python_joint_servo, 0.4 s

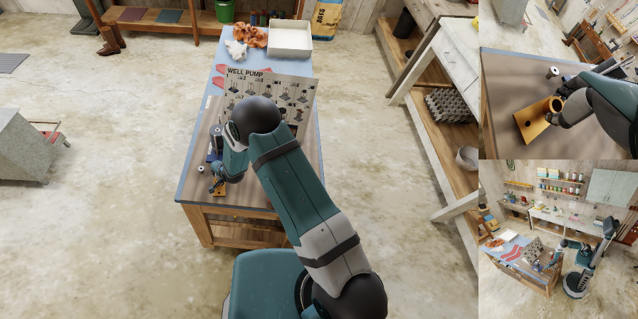R joints -35 62 107 -26 0, 492 316 45, -1 0 -100, 83 56 0, 32, tips 16 23 124, 22 70 125, 5 70 125. Torso joints 806. Base. Head 6 56. Camera 11 181 925, 56 6 -83, 10 -100 0
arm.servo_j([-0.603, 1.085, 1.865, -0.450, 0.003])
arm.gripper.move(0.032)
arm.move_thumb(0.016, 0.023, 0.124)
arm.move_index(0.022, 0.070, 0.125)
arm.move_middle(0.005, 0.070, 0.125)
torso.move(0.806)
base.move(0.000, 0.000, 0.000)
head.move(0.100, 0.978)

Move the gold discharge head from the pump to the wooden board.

arm.servo_j([-0.601, 1.089, 1.863, -0.453, 0.002])
arm.gripper.move(0.017)
arm.move_thumb(0.017, 0.042, 0.119)
arm.move_index(0.020, 0.057, 0.121)
arm.move_middle(0.005, 0.062, 0.122)
head.move(0.099, 0.977)
